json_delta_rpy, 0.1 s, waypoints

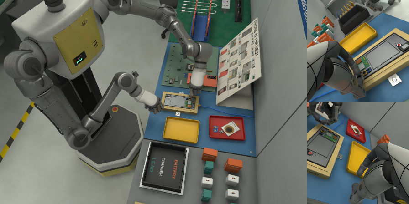R 441 42 874, 11 2 -99, 98 15 11, 9, tips 17 33 122, 18 69 123, 7 47 80, -11 43 71. L 554 246 853, 1 -5 -100, -33 94 -5, 0, tips 18 -40 123, 20 -64 124, 7 -49 68, -11 -47 60. Base. Camera 821 -462 1860, -34 45 -82, 84 53 -6

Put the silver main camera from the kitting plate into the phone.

{"right": {"position": {"x": -0.1, "y": -0.2, "z": 0.0}, "grip": 0.08, "thumb": {"thumb_x": -0.3, "thumb_y": -0.2, "thumb_z": 0.1}, "index": {"index_x": -0.1, "index_y": 0.1, "index_z": 0.0}, "middle": {"middle_x": -0.1, "middle_y": 0.4, "middle_z": -0.1}, "ring": {"ring_x": 0.0, "ring_y": 0.1, "ring_z": -0.2}}, "left": {"position": {"x": 10.6, "y": -12.2, "z": -4.5}, "rotation": {"roll": 0.2, "pitch": -0.6, "yaw": 1.3}, "thumb": {"thumb_x": 1.0, "thumb_y": -11.4, "thumb_z": -4.7}, "index": {"index_x": 0.7, "index_y": 12.2, "index_z": -5.9}, "middle": {"middle_x": 0.0, "middle_y": 0.0, "middle_z": -0.1}, "ring": {"ring_x": 0.0, "ring_y": 0.7, "ring_z": 0.3}}, "base": {"forward": 0.2, "left": 0.0, "turn_left": 0.0}}
